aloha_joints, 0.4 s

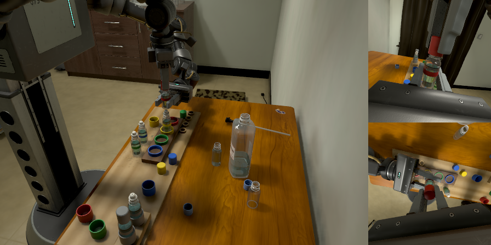R joints 111 -1 -109 94 -69 20 -23, 490 -1 222, -1 1 -100, 47 -88 -1, 25. L joints 61 32 -100 91 10 37 -118, 489 -19 160, -8 -100 6, -100 8 0, 29. Torso joints 705. Base. Camera 794 -728 590, -26 79 -55, 95 31 -2
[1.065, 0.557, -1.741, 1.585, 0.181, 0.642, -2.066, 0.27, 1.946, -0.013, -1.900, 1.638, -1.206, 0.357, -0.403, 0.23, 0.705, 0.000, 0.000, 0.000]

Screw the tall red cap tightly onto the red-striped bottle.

[1.069, 0.559, -1.742, 1.591, 0.178, 0.636, -2.067, 0.17, 1.940, -0.016, -1.893, 1.633, -1.222, 0.353, 0.517, 0.09, 0.704, 0.000, 0.000, 0.000]
